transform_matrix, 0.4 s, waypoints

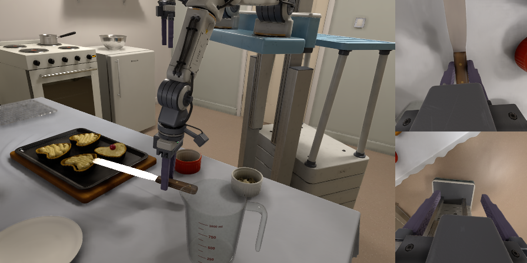R 580 -70 347, 0 0 -100, 0 -100 0, 80. L 721 435 47, 6 -4 -100, -64 -77 -1, 22. Camera 892 1051 471, -35 -85 -39, -93 36 4
right matrix: 1.000 0.000 0.000 0.580 0.000 -1.000 0.000 -0.070 0.000 0.000 -1.000 0.347; gripper: 0.080
left matrix: 0.769 -0.636 0.064 0.721 -0.635 -0.772 -0.041 0.435 0.076 -0.009 -0.997 0.047; gripper: 0.022

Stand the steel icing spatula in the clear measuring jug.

left matrix: 0.701 -0.710 -0.068 0.706 -0.699 -0.702 0.136 0.505 -0.145 -0.048 -0.988 0.190; gripper: 0.013
